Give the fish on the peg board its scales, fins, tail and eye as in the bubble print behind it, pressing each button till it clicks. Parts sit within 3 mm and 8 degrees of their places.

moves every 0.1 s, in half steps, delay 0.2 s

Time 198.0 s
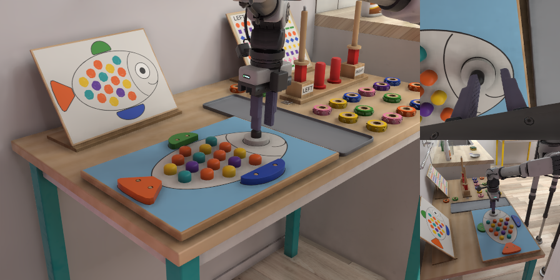C523 R525597490497600499572503569030e514508408

R505450494
R515426485
R520428478e523474462
R524440474e517504457
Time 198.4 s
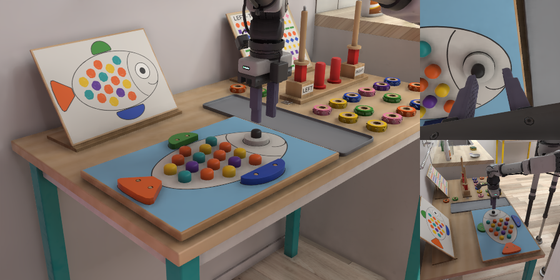C523 R527588489500600500572500569049e517503403

R524452472e515508461
R524460474500500500500e518494468
R518468480
R513476485
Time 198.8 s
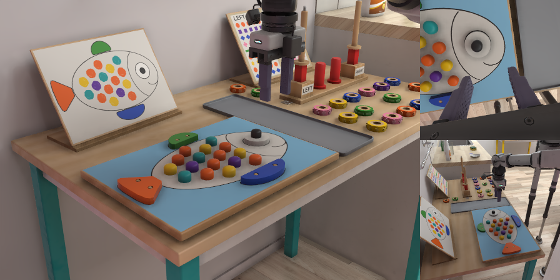C523 R532577483500600500572500569050e521502395

R507488491
hold
hold
hold
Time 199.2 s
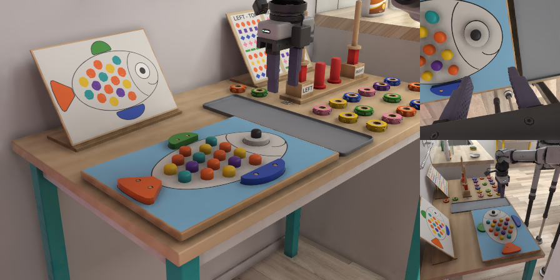C523 R534573481500600500572500569050e522501393

hold
hold
hold
hold
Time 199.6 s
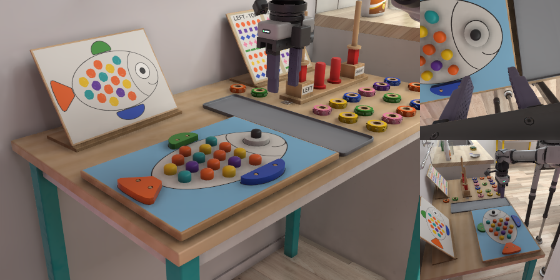C523 R534573481500600500572500569050e522501393

hold
hold
hold
hold
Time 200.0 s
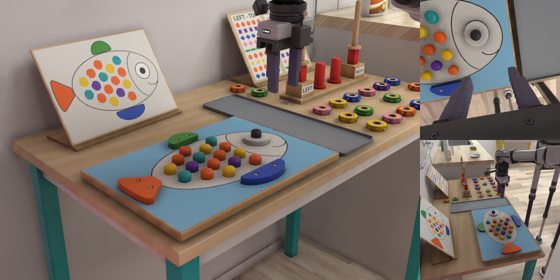C523 R534573481500600500572500569050e522501393

done
